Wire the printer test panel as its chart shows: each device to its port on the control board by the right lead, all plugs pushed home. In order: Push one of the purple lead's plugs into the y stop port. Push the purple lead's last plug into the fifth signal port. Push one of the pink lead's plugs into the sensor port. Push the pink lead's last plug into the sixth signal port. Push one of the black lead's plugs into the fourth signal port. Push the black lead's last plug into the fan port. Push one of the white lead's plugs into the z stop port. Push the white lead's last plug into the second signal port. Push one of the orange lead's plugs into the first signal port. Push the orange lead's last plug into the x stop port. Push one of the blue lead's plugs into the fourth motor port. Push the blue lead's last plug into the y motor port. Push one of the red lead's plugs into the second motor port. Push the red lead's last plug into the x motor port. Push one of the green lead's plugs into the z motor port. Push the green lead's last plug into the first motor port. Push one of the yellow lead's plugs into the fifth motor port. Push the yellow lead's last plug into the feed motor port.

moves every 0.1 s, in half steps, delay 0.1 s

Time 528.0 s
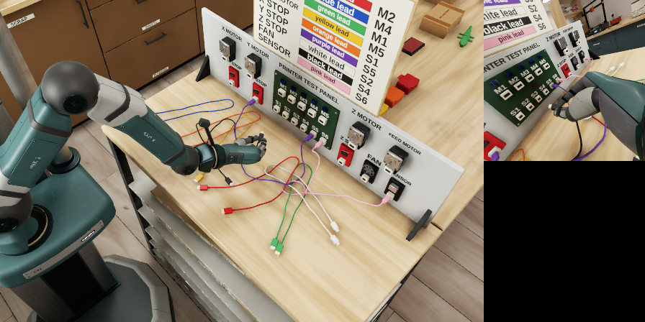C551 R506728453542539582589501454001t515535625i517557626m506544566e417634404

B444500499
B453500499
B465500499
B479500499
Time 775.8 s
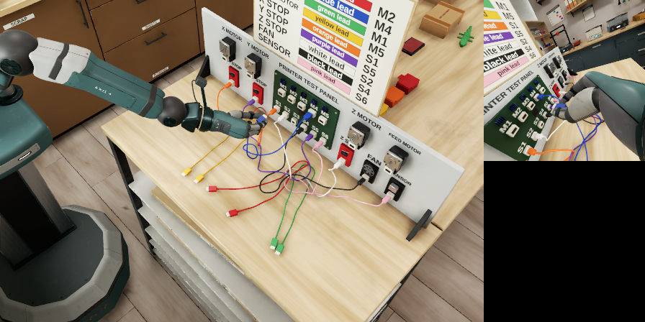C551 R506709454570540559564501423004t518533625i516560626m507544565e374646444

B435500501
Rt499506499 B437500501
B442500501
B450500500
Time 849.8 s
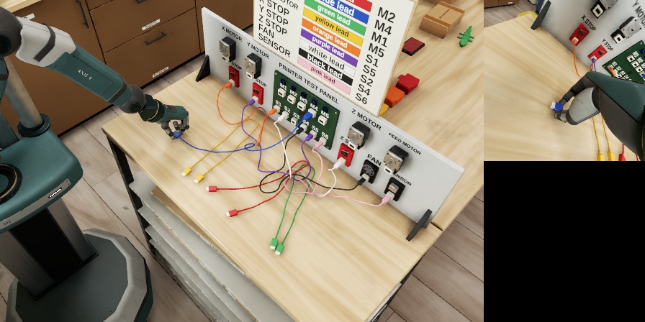C551 R447748476500600499587501550005t512531625i516558625m507544567e377625432

R507512496527540511500
R507514494528540508500
R507514494528538506500
R505514495529538504500t503507499i501496499
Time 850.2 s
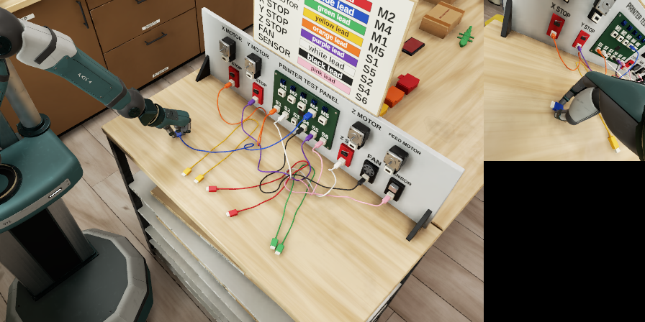C551 R448748476495598521598501520005t513532624i516559626m507544568e378626432

R505516497531536501500
R505516495533534499500
R505518495534534497500
R507520494536532496500
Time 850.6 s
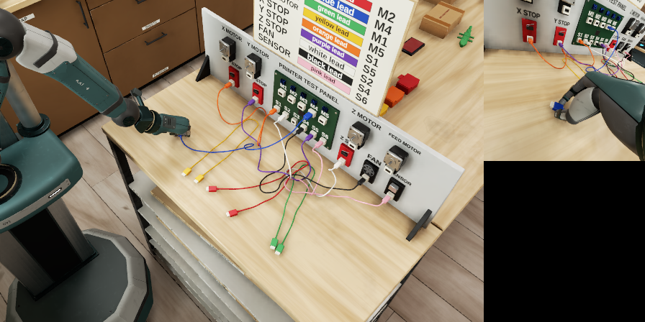C551 R449748476500592540600501498004t513533624i516560626m507544568e379626431

R507520494536530494500
R507520492537528492500
R507520492537526490500
R507520492538524488500
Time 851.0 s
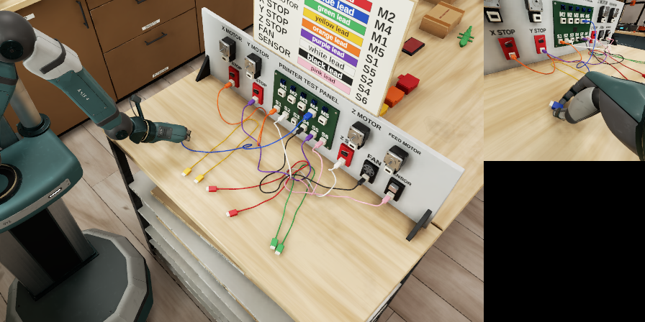C551 R450748475516576563597500475004t517533625i516559626m507544568e383629432

R507520492538520486500
R506520490538518486500
R508518492538516486500
R507518492532512487500
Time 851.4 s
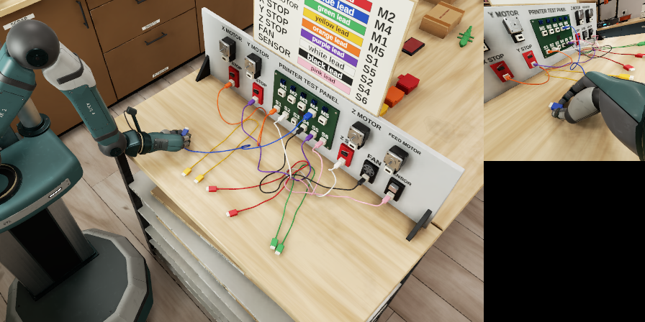C551 R452749475533554578592500461005t518531625i517558625m507544568e391636436

R505516495523508491500
R503512495511504495500
hold
hold
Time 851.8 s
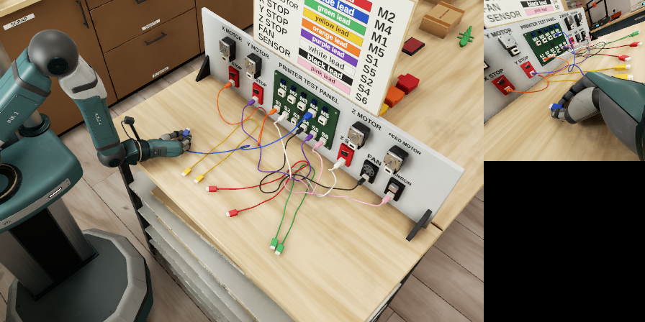C551 R453750474539540583590500457005t518530626i517557625m507544568e398644438

hold
Rt498513496i500495498
R504506499t498517495i500491497m500500498
R502492498i501491497m500500497
R503470497i501491497
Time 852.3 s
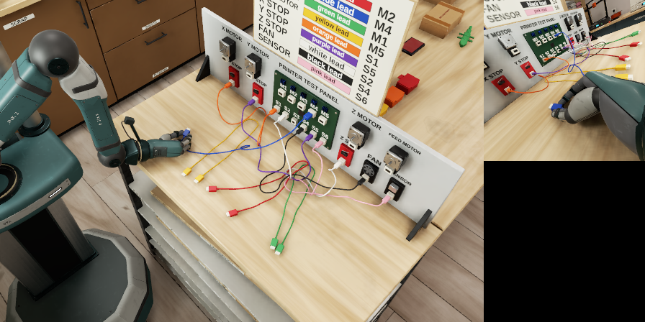C551 R453749474539540583590500457005t518531625i517556625m507544567e398644438

R513442493500502500500t500516495m500500497
R525426484500506500500t500512497i501492498m500501498
R554432468500512500500t500508498i500495498
R582446454500516500500m500500501
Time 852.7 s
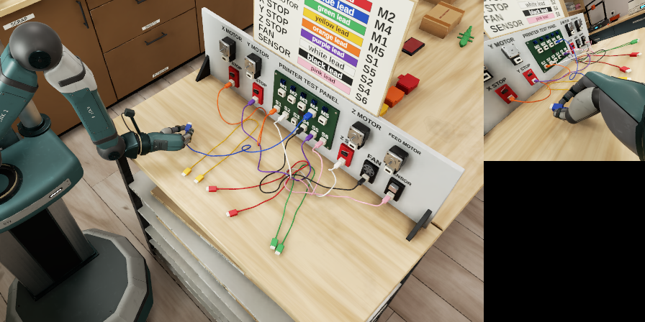C551 R456739473541540582589500455004t515533625i516559626m507545564e391635434

R595454447500518500500i501493498
R596454442500518500500t501508498i501492498
R596456440500516500500t501509497i502490497
R597456440500516498500t501511497i502489496m500500499
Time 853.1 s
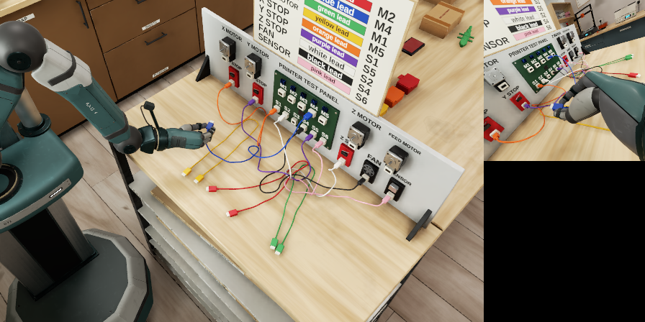C551 R472730464549540578585501447004t515534625i515560626m507545564e388631426

R599456440500516498500t501512497i502488496
R599456440500514500500t502513496i502488496
R597456438500514500500t502514496i502487496m500500499
R597458438500514500500
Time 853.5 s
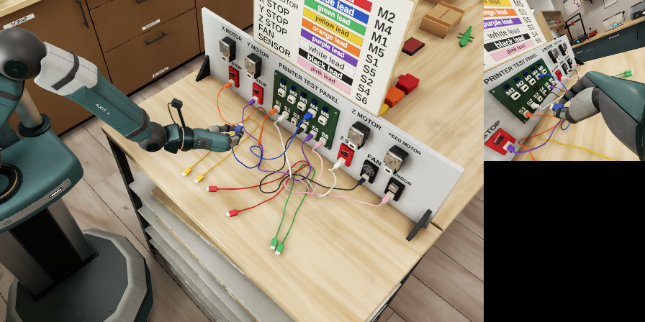C551 R495719452558540571578501437004t515533625i516559625m507545564e390631421

R592460441500512500500
R585462447500510498500
R562472458500508498500
R543482470
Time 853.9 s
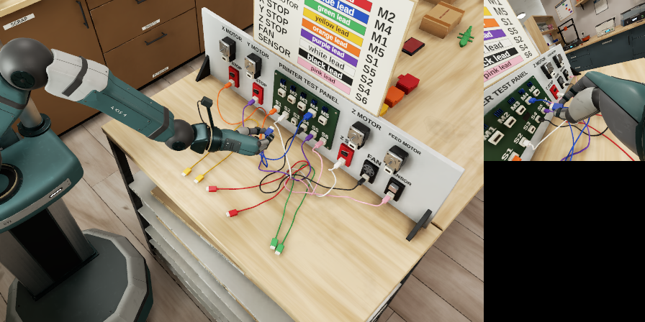C551 R513712442563540567573501431004t515534625i516559626m507545563e395634417

R521492483t501512496i501489496
R507496492t501508498i501493498
R501498496500500500500t501507498i501494498m500500501
Rt500507498i501493498m499500502
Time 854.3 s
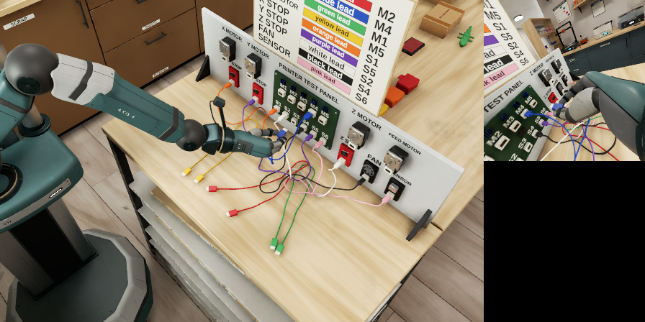C551 R521708437565539565571500429004t515534625i516560626m507545563e397636416

hold
hold
R498502500500500500500 B495500500
B485500500
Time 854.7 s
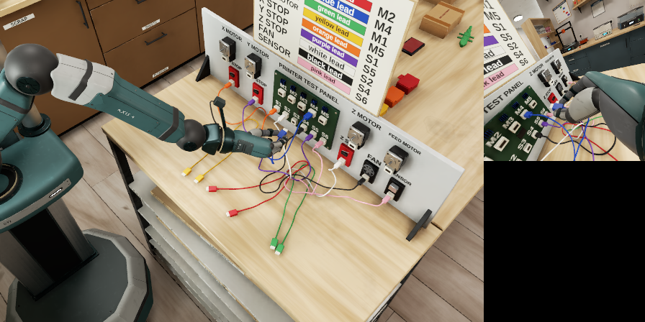C551 R521708437565539565570500429004t515533625i516560626m506545565e397636416

B474500500
R497496503 B463500501
B454500501
B446500500
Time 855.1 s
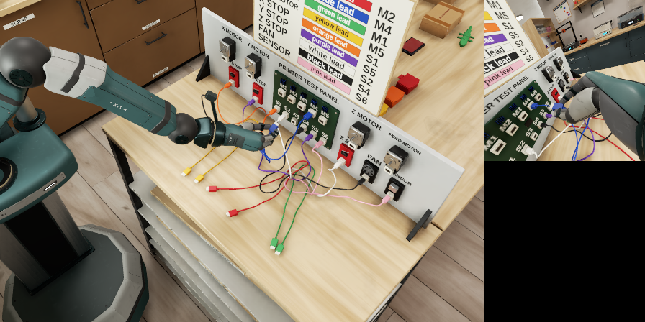C551 R514708444565539565571501429004t515533625i516560626m506545565e390636423

B440500500
B435500501
B432500501
B430500501
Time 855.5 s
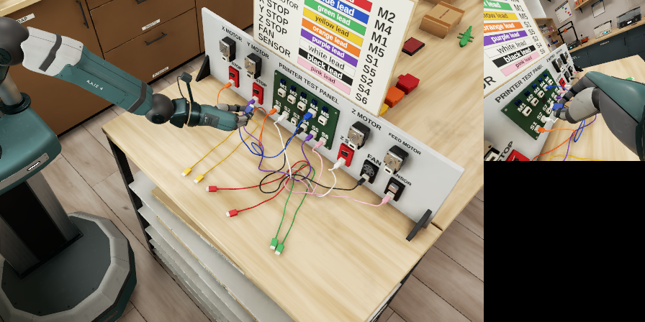C551 R497708462565539565571500429004t515533625i516560626m506545565e373636441

B431500501
B433500501
B437500500
B443500500
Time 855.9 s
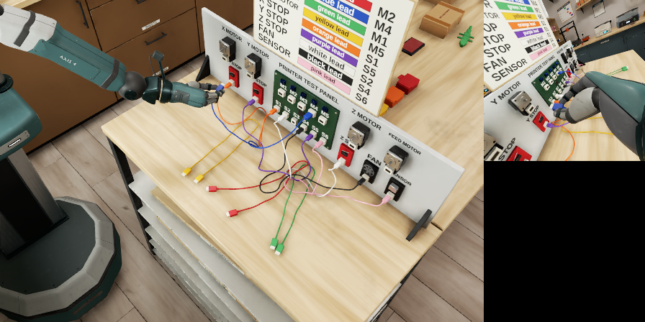C551 R477708483565539565571500429004t515533625i516560626m506545565e353636462

B451500500
B459500501
B468500501
B479500500
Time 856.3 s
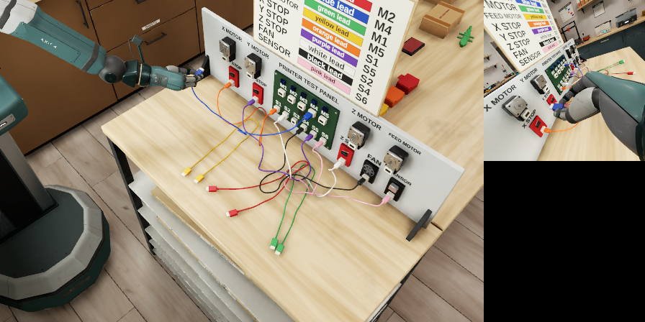C551 R462708499565539565571500429004t515533625i516560626m506545565e338636477

B490500500
hold
hold
hold
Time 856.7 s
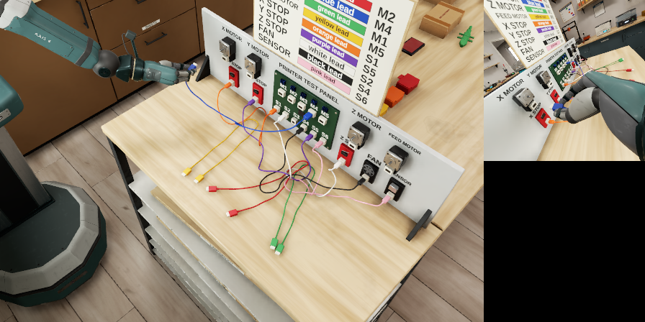C551 R458708503565539565571500429004t515533625i516560626m506545565e334636481

hold
hold
hold
hold
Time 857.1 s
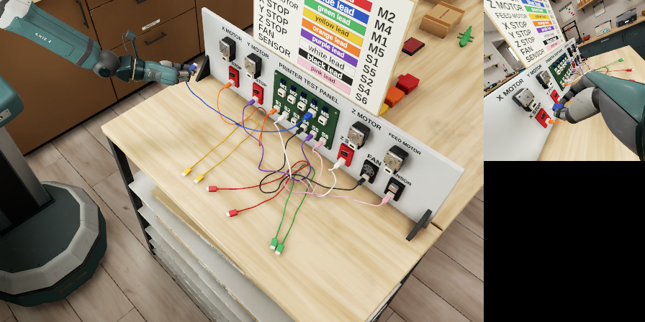C551 R458708503565539565571500429004t515533625i516560626m506545565e334636481

hold
hold
R516500488500502500500
R536500478500504500500
